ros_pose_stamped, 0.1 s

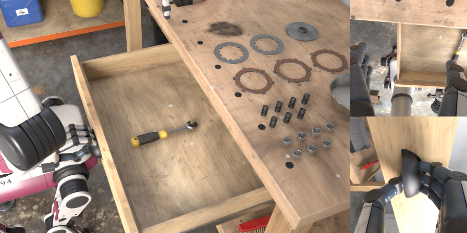R 245 -269 40, 99 0 -12, 12 0 99, 15, tips 0 -10 145, 23 23 145, 0 23 145, -23 23 145. L 531 -12 274, 0 0 -100, 0 -100 0, 126, tips 0 76 145, 23 -74 147, 0 -74 147, -23 -74 147. Camera 199 -941 844, 27 63 -73, 93 -37 3
right_pose: {position: {x: 0.2452, y: -0.2687, z: 0.0399}, orientation: {x: 0.528, y: 0.529, z: 0.470, w: 0.470}}
right_gripper: {position: 0.0155}
right_thumb: {thumb_x: 0.0000, thumb_y: -0.0098, thumb_z: 0.1452}
right_index: {index_x: 0.0230, index_y: 0.0235, index_z: 0.1452}
right_middle: {middle_x: 0.0000, middle_y: 0.0234, middle_z: 0.1452}
right_ring: {ring_x: -0.0230, ring_y: 0.0234, ring_z: 0.1452}
left_pose: {position: {x: 0.5314, y: -0.0118, z: 0.2736}, orientation: {x: -1.000, y: 0.000, z: 0.000, w: 0.000}}
left_gripper: {position: 0.1261}
left_thumb: {thumb_x: 0.0000, thumb_y: 0.0758, thumb_z: 0.1449}
left_index: {index_x: 0.0230, index_y: -0.0741, index_z: 0.1465}
left_middle: {middle_x: 0.0000, middle_y: -0.0741, middle_z: 0.1465}
left_ring: {ring_x: -0.0230, ring_y: -0.0741, ring_z: 0.1465}

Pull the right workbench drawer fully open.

right_pose: {position: {x: 0.2416, y: -0.2693, z: 0.0408}, orientation: {x: 0.530, y: 0.532, z: 0.468, w: 0.466}}
right_gripper: {position: 0.0000}
right_thumb: {thumb_x: 0.0000, thumb_y: 0.0069, thumb_z: 0.1367}
right_index: {index_x: 0.0230, index_y: 0.0196, index_z: 0.1448}
right_middle: {middle_x: 0.0000, middle_y: 0.0202, middle_z: 0.1446}
right_ring: {ring_x: -0.0230, ring_y: 0.0202, ring_z: 0.1447}
left_pose: {position: {x: 0.5309, y: -0.0117, z: 0.2740}, orientation: {x: -1.000, y: 0.000, z: 0.000, w: 0.000}}
